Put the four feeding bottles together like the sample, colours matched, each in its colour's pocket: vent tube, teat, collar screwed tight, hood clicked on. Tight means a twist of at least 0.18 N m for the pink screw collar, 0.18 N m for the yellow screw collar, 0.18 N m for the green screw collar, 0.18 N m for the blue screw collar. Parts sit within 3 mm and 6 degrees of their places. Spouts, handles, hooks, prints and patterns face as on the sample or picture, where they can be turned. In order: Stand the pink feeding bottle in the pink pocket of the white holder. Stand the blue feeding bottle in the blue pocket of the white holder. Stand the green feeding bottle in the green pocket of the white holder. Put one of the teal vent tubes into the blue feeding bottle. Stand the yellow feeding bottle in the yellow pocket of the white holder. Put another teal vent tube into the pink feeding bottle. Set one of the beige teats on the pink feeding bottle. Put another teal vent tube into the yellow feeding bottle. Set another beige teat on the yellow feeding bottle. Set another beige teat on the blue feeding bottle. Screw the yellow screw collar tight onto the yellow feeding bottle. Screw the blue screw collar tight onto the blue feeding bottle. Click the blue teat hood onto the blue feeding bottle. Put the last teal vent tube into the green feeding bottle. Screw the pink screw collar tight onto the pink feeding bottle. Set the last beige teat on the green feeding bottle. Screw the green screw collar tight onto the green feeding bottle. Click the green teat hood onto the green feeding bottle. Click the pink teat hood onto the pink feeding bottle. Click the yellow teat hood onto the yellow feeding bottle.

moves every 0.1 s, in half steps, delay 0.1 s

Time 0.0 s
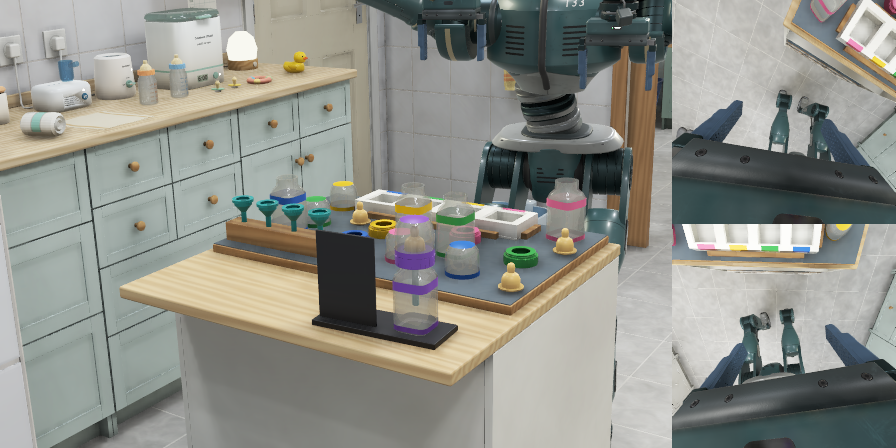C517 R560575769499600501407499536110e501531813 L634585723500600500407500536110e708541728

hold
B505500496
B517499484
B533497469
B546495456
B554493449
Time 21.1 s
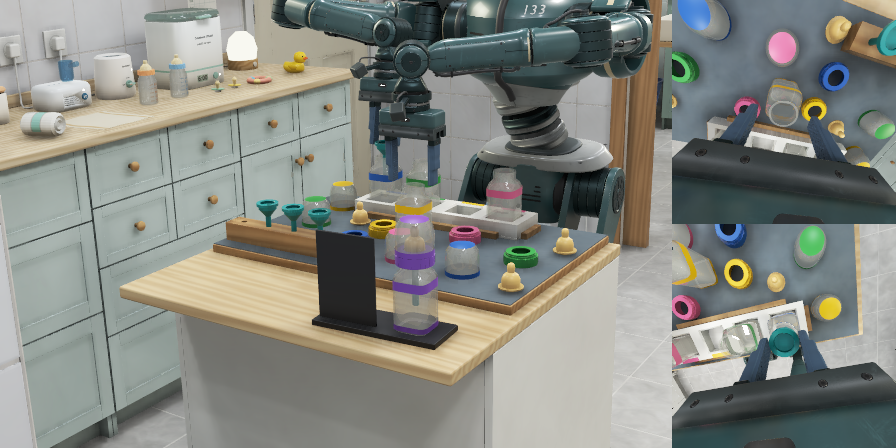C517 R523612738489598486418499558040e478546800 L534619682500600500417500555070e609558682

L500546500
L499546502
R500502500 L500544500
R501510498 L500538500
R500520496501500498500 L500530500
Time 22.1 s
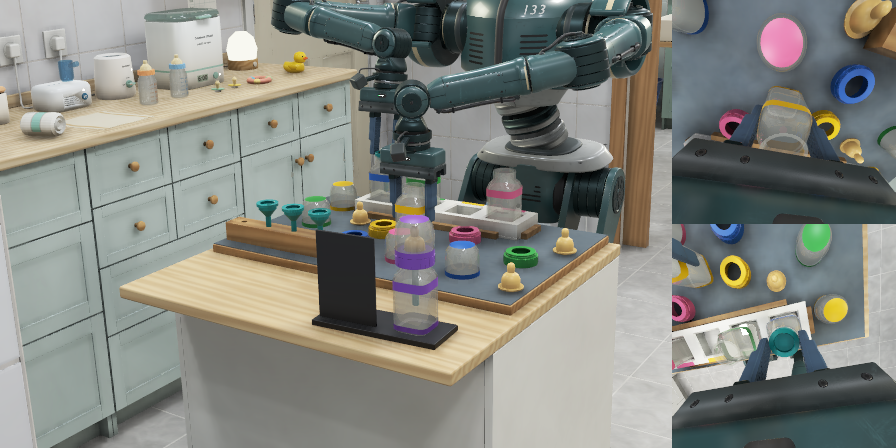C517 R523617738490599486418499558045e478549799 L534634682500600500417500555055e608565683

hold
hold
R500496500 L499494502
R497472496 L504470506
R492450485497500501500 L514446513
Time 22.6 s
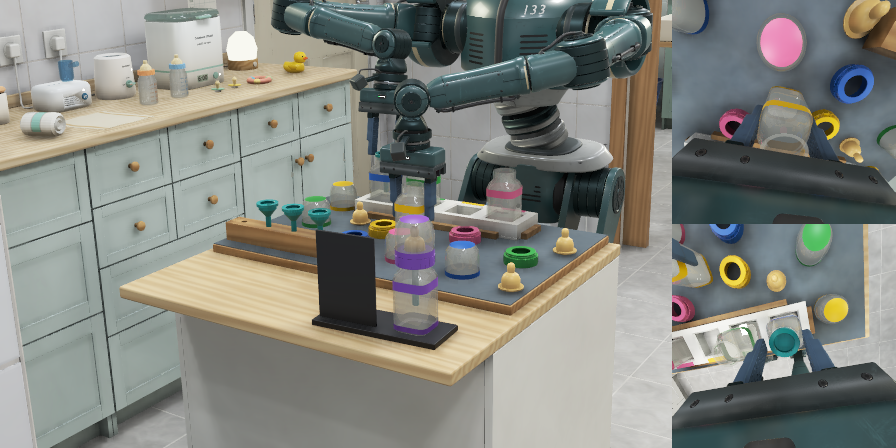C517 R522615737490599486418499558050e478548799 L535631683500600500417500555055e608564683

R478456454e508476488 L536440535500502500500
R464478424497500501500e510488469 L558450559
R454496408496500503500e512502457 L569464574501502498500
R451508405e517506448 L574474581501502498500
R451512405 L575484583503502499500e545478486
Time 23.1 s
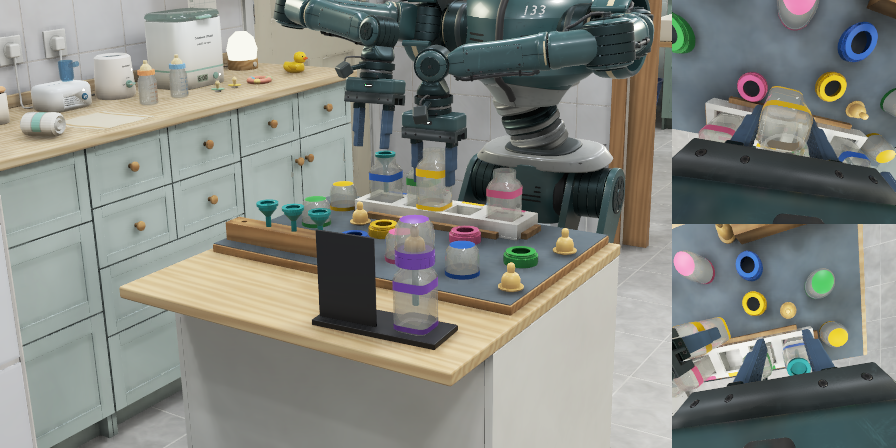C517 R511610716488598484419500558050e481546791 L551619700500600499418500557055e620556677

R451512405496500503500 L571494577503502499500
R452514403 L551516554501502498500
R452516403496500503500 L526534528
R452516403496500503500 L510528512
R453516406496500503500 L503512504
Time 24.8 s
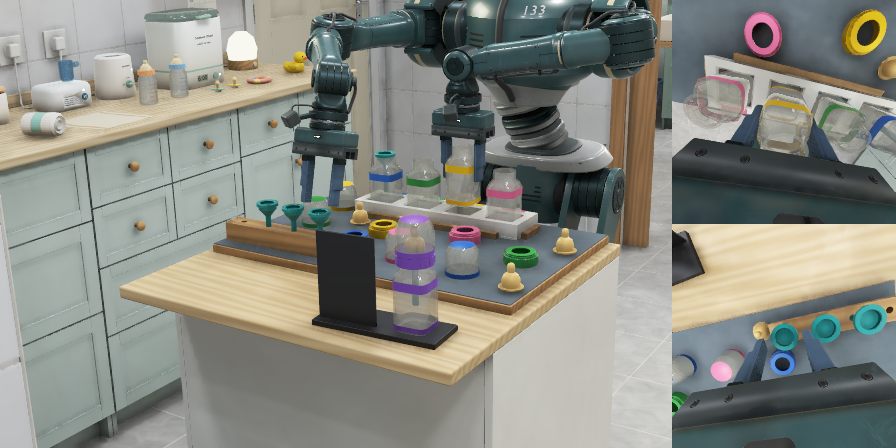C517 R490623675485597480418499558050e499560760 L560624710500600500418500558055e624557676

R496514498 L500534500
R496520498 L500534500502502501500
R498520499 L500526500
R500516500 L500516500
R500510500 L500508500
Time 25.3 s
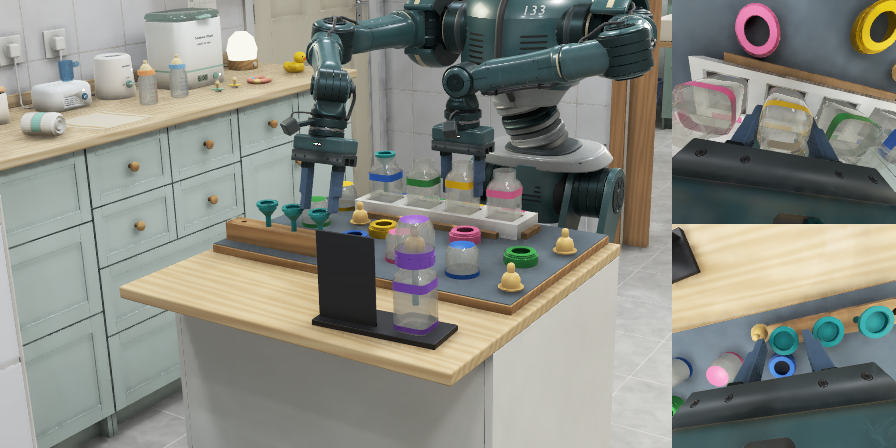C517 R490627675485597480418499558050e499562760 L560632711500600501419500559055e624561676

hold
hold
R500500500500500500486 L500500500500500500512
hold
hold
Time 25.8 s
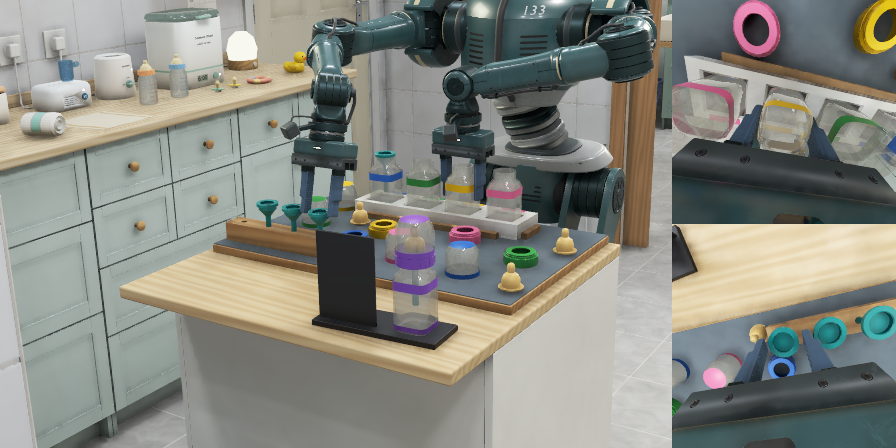C517 R490627675485597480418499558040e499562760 L560632711500600501419500559067e624561676

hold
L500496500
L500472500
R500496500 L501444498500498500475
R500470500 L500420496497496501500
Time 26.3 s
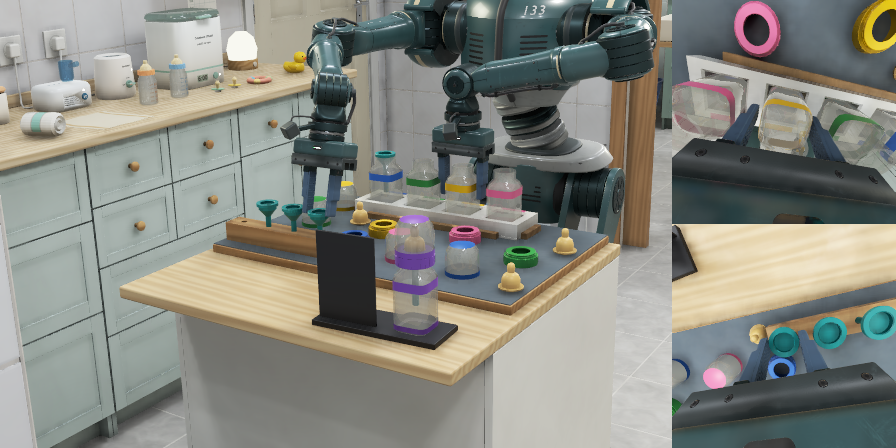C517 R490627675485597480418499558040e499562760 L560628710500600500419500558067e625558676

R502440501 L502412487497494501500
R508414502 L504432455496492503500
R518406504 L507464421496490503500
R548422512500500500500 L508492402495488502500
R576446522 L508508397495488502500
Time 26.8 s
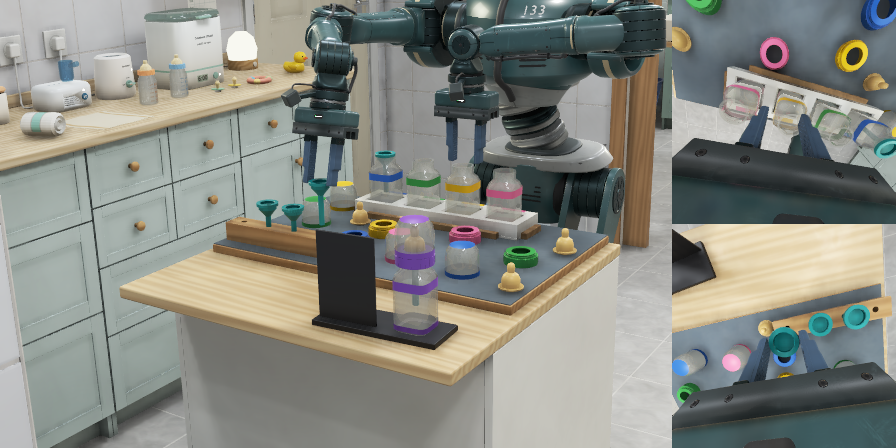C517 R492609676484597480419499558041e498552762 L561612699498600498415500552042e633552674

R595466529 L508516397495488502500e534506494
R601476529 L509516395495488502500e529504496
R603482530 L509516395494488504500
R603484530 L509516395494488504500
R603482530e521470488 L509516395495488502500
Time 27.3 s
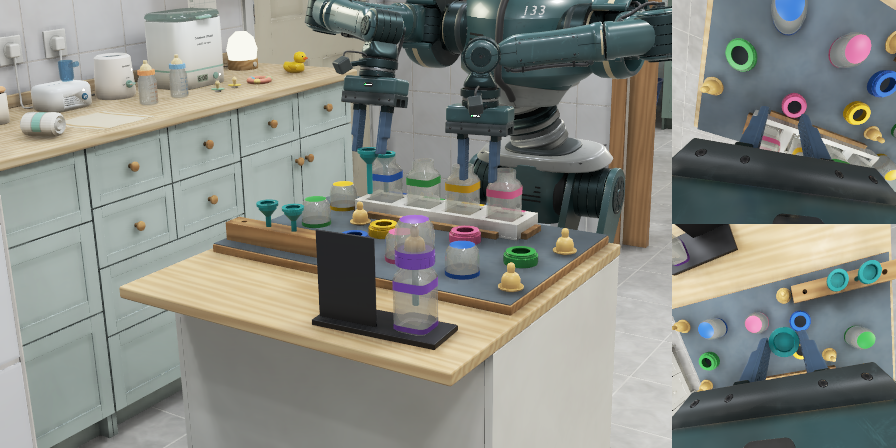C517 R518601683484597479419499558040e499544763 L563616671497600493409500543042e640554673

R601482529 L509516395495488502500
R603482530 L509516395494488504500
R603482530 L509516395494488504500
R603482530 L508514397493488501500
R600482531 L505514398493488501500
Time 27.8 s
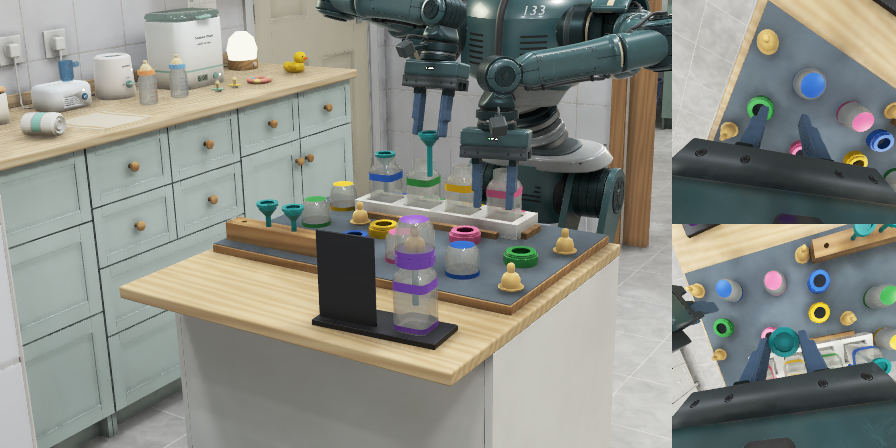C517 R548595692484596479419499558040e507538758 L567621640496599488405500531042e639558673

R600482531503500499500 L506522401493488501500
R601484529 L506530410494488504500
R596502527 L505540440495492502500
R583524525 L501542471497496501500
R550560516 L497528492497498501500
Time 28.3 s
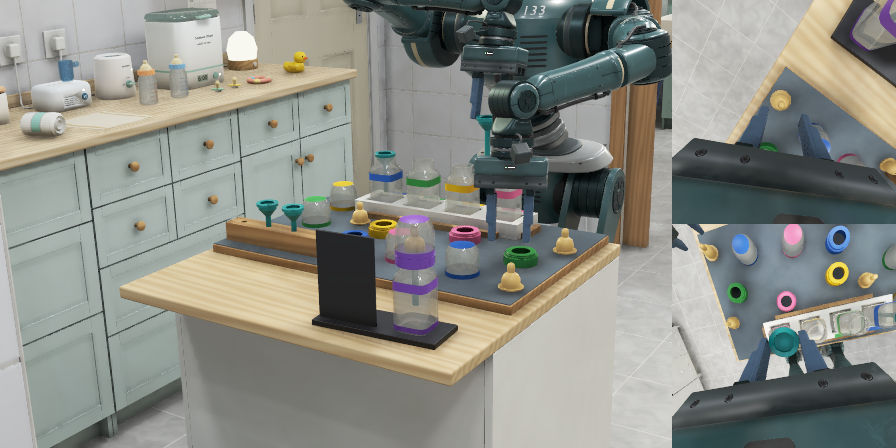C517 R574595699484597480419499558040e521535751 L569629621496599484403500523042e630564674

R519586507
R502582501
R500560500
R500532500 L500500500
hold
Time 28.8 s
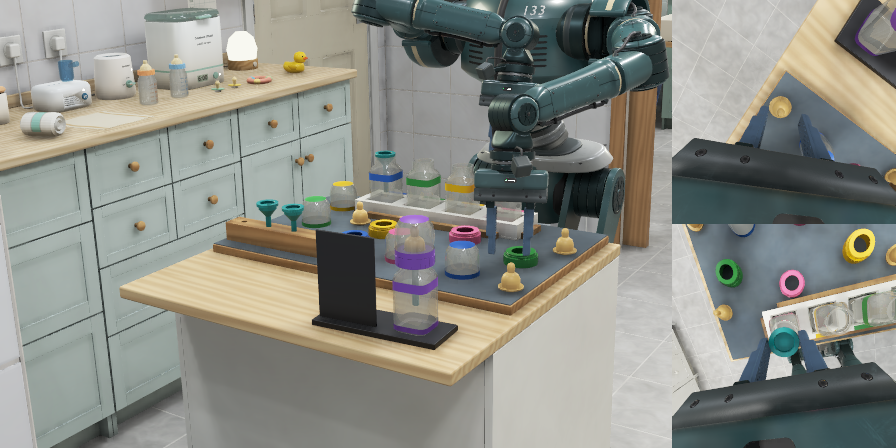C517 R576612700484597480419499558040e522543748 L569631621496598482403500522042e630565674

hold
hold
hold
R500500500
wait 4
R498508495 L503510499
R494518490499500497500 L506522501
R495522493 L506540501
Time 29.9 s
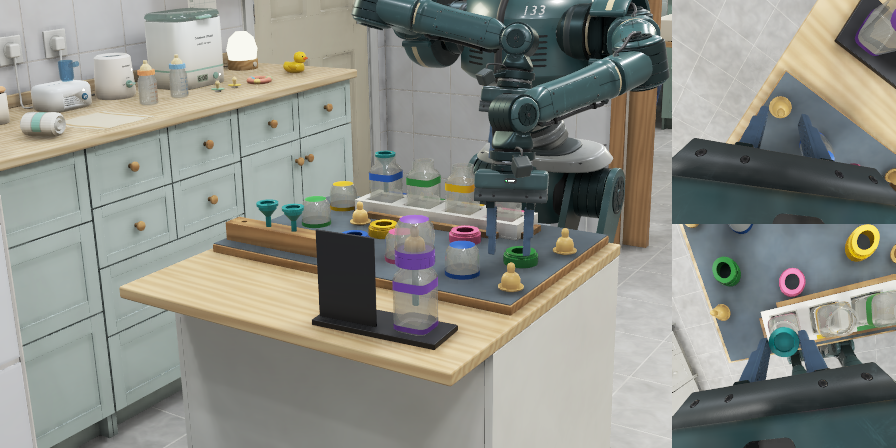C517 R576613699484597480419499558040e522544747 L569632621496598483403500522042e631566674

R497520496 L502550501
R500516500 L500548500
R502510501500500500510 L500534500
L500520500
L498510499
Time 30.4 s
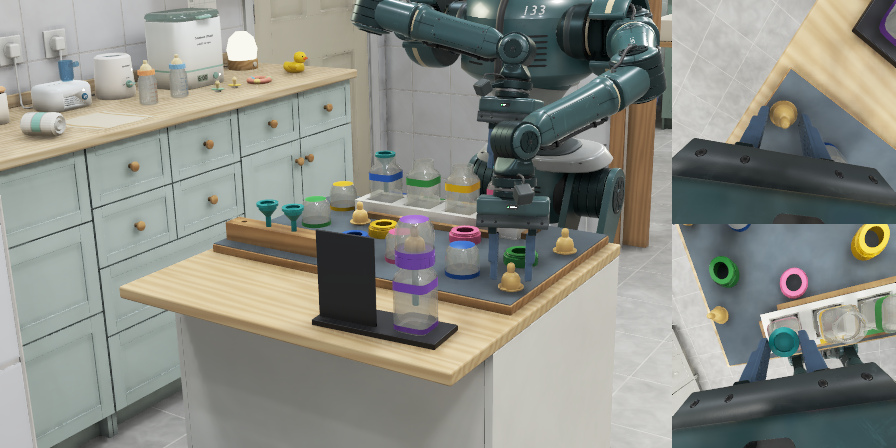C517 R575617699485597480419500558050e521546747 L569643621496598482403500523042e629571675

R500502500 L500504500
hold
L501500498500500500482
hold
hold
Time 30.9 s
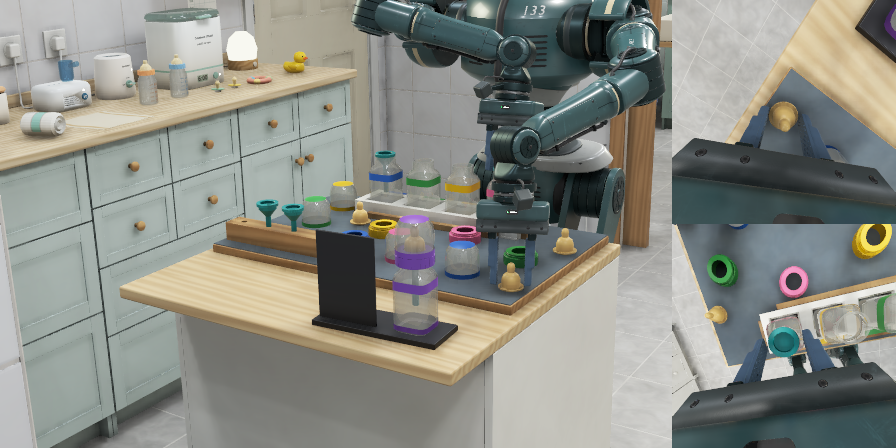C517 R575617699485597480419500558050e521546747 L569643621496598482403500523032e629571675

hold
hold
hold
R500494500
R498470499500504500500
R492444498502508501500
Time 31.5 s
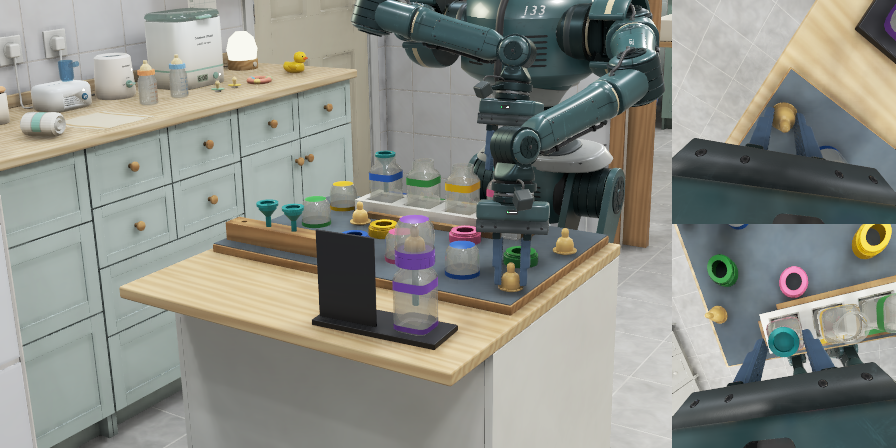C517 R575615699485597480419500559050e521545747 L569643621496598482403500523028e629571675

R469430496502512501500
R442432492501516498500 L501496503
R416460486501518498500 L501472507500502500500
R401490483503518499500 L502444514500506500500
R397510483503518499500 L505432540500510500500
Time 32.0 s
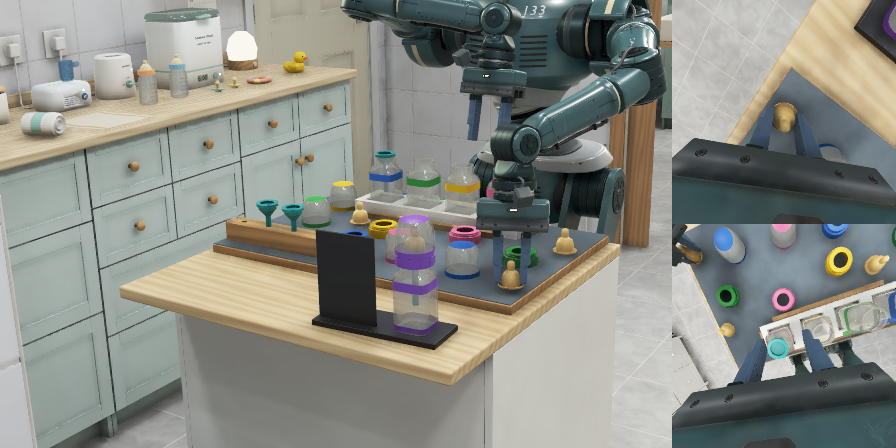C517 R559602696483597484428500570050e512540754 L570638622495598482403500524028e632568674

R394516484501518498500e451508532 L508436571501512498500
R394518484501518498500e472502517 L512446590501514498500e559456493
R394516484502518501500e463514526 L513454597503514499500
R395516482500518500500e464522524 L513458600503514499500
R394518484501518498500 L513458602503514499500
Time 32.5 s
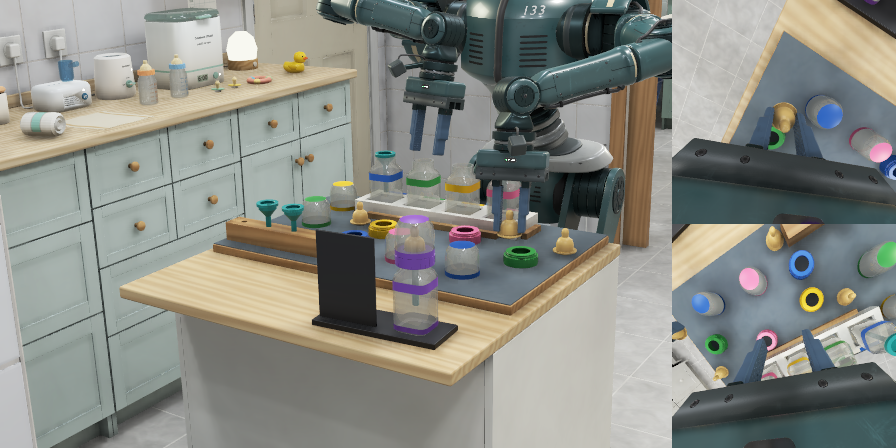C517 R533606692482598488440499580050e501543761 L572624642494598483406500535028e647558673

R394516484501518498500 L513458602500514500500
R397516483500518500500 L513458602500512500500
R397516483500518500500 L513458602503512499500
R397518483501518498500 L513460602503514499500
R394518484501518498500 L512460599503514499500
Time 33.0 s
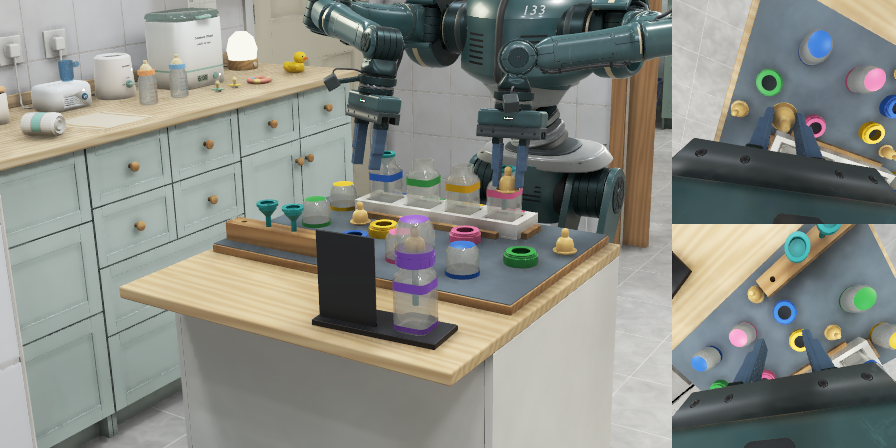C517 R506611688482598492454499589050e496549765 L575613669492598484411500546028e654552674

R396520485500518500500 L512460599501514498500
R399524484500518500500 L513464602501514498500e489472504
R410532485501516498500 L511472597500512500500e485472504
R440540491500512500500 L509500569503510499500
R471544495500508500500 L504528538503506499500
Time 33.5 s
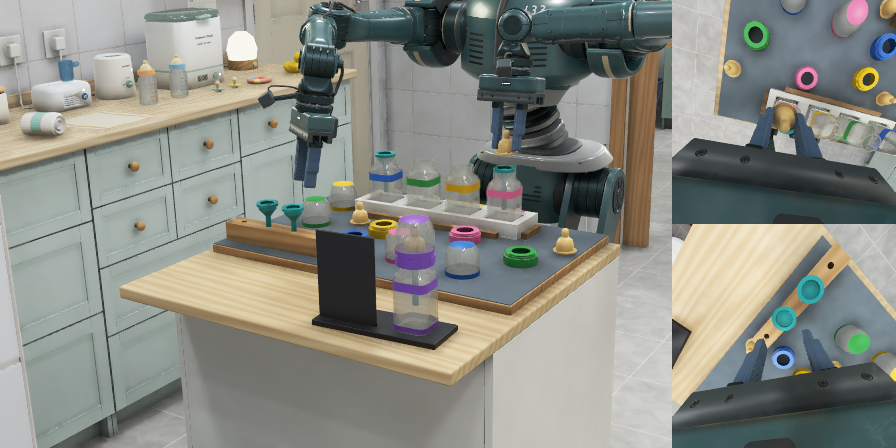C517 R479619685483598496469499595050e498557761 L578604696490598485418500557028e652546675

R493528496 L502526514
R499510497
L500500500
hold
hold
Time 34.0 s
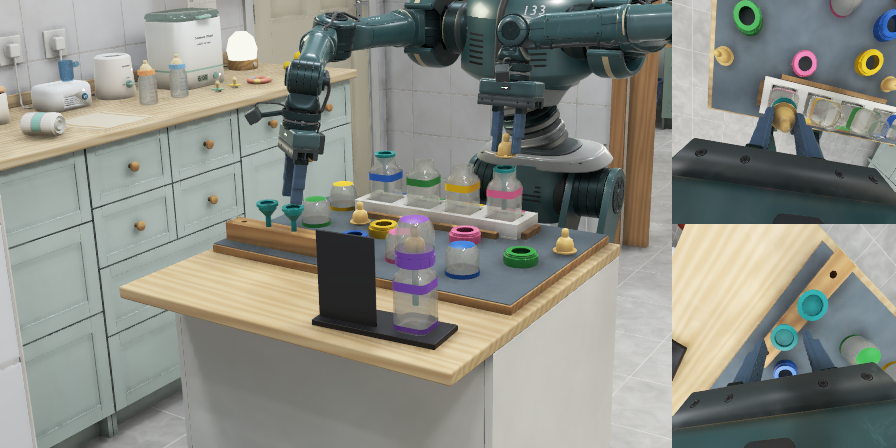C517 R477622684483598496471499596050e499559760 L578608698490598486418500558028e651548674

hold
R500504500 L497510501
R500512500 L496520500
R500520500 L496524500
R500520500 L498520499
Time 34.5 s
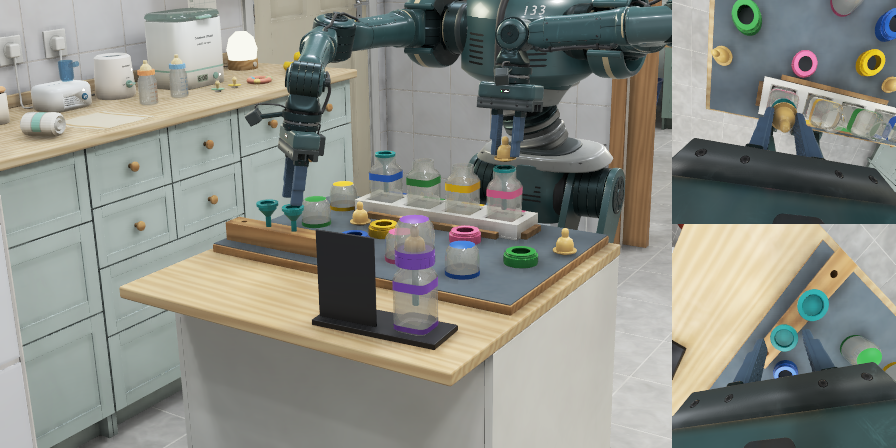C517 R477624684483598496471499596050e499560760 L577611697490598486418500558028e650550674

R500516500 L500514500
R500510500 L502510501
hold
L500502500
hold
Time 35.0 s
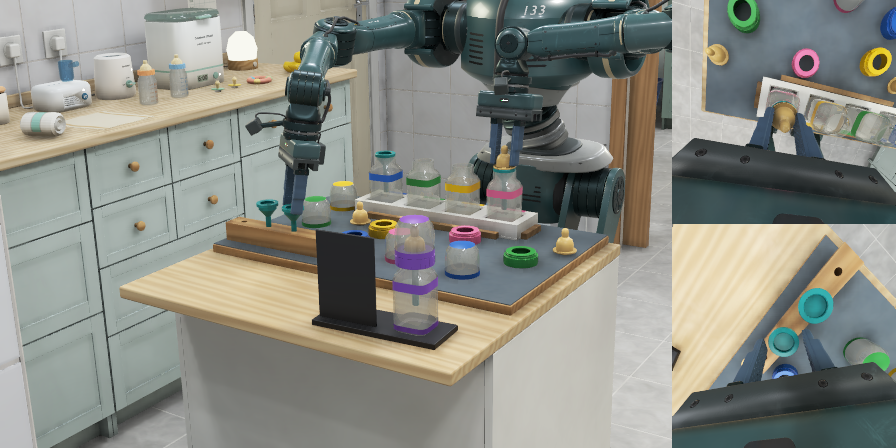C517 R477627684483598496471499596050e500561759 L577613697490598485418500558028e650551674

R501500498500500500486 L500500500500502500512
hold
L500500500500500500500
hold
L500484500
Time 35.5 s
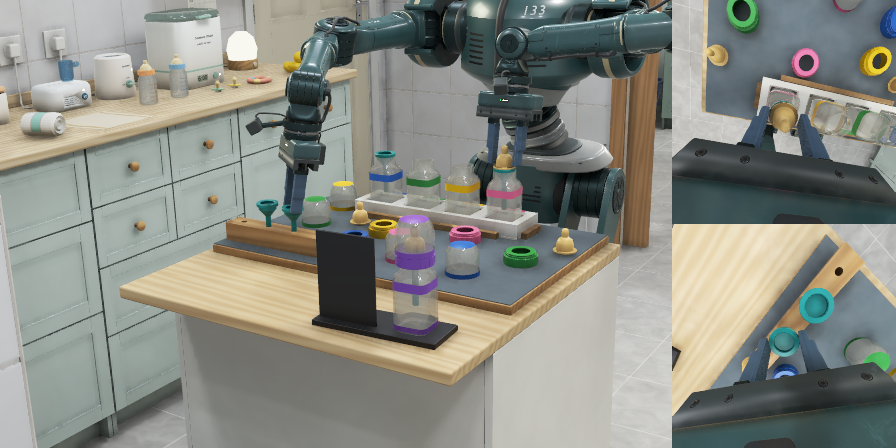C517 R477627684483598496471499596040e500562759 L577613697490598486419500558040e650551674

L500456500
R502484501 L504434491503500499500
R502452501 L514424476504500495500
R504420502500496500500 L529450454507500495500
R510402503500488500500 L538502436507500495500e556512505
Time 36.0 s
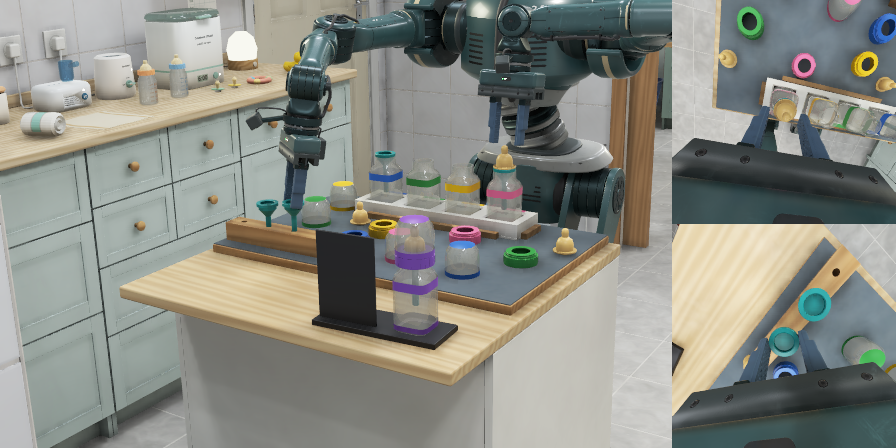C517 R478618684482598495470499595040e499557760 L580599693492599489419500558040e656546675

R533408510500482500500 L545546426507500495500e553526506
R567430522500478500500 L543564425507500495500
R591456533500478500500 L542566427507500495500
R601472538500478500500 L544566428507500495500
R606480538503478499500e491468522 L540568431504500495500
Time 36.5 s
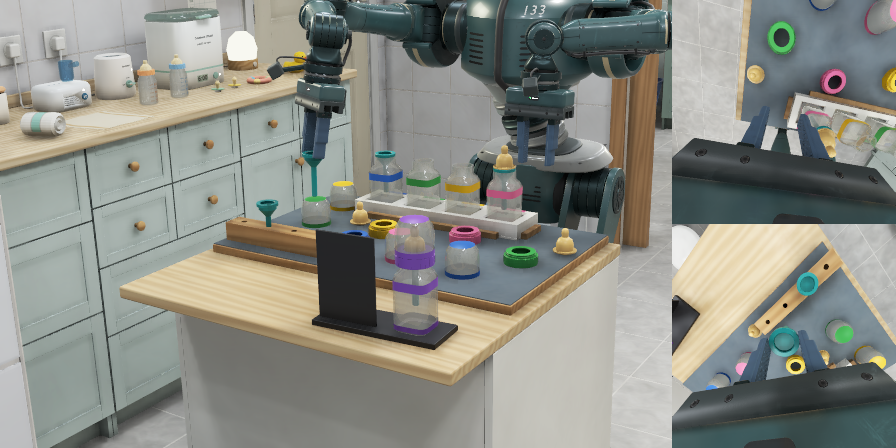C517 R493602689483598492454500589040e493545769 L591612675496600496419500558040e668554676

R607482537503478499500 L537574438504500495500
R609482537501478498500 L528570451504500495500
R608482539501478498500 L518562473504500497500
R608480539501478498500 L505542489
R609480537501478498500 L501518498500500500500
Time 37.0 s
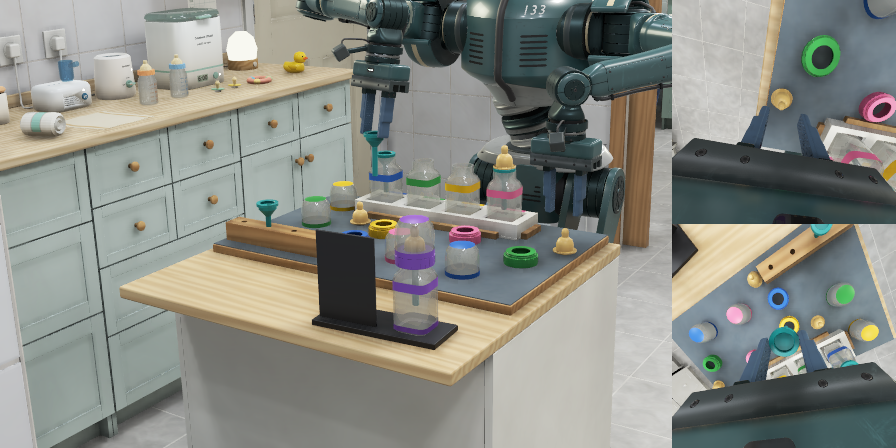C517 R524596700486598489436499576040e494538770 L599631663500600500419500558040e671561677

R609482537500480500500
R606482538500480500500
R604490537503478499500
R602502537503478499500e536484473
R579534530501482498500
